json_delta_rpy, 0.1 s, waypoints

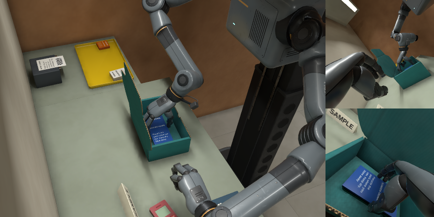R 452 9 36, 0 -1 -100, 100 -9 0, 69, tips 17 5 124, 27 89 125, 6 90 124, -14 43 56. L 522 321 155, 5 -71 -71, -5 70 -71, 30, tips 17 -24 124, 26 -70 125, 6 -70 125, -13 -40 67. Base. Camera 837 774 979, -33 -63 -70, -91 42 5

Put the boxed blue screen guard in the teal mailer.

{"right": {"position": {"x": -0.4, "y": -0.9, "z": -7.6}, "rotation": {"roll": 0.1, "pitch": -0.1, "yaw": 0.0}, "grip": 0.57, "thumb": {"thumb_x": 1.1, "thumb_y": 11.9, "thumb_z": 0.3}, "index": {"index_x": -0.4, "index_y": -6.5, "index_z": -0.1}, "middle": {"middle_x": 0.0, "middle_y": -4.8, "middle_z": -0.2}, "ring": {"ring_x": 0.3, "ring_y": -1.3, "ring_z": 0.4}}, "left": {"position": {"x": -0.4, "y": -0.4, "z": 0.2}, "rotation": {"roll": 0.3, "pitch": 0.3, "yaw": 0.1}, "thumb": {"thumb_x": 0.1, "thumb_y": 0.3, "thumb_z": 0.1}, "index": {"index_x": 0.0, "index_y": 0.1, "index_z": 0.0}, "middle": {"middle_x": 0.0, "middle_y": 0.1, "middle_z": 0.0}, "ring": {"ring_x": 0.0, "ring_y": 0.0, "ring_z": 0.1}}}
